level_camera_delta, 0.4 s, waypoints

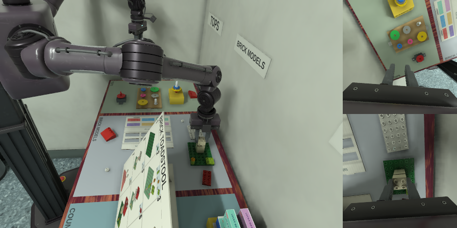R 149 571 603, 0 100 0, 100 0 3, 30. L -162 353 1094, 0 100 0, -39 0 -92, 25. Base. Camera 642, 2 59 80, 100 -4 0

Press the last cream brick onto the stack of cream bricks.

R499513499500500500470 L499500500500500500500 B500500500
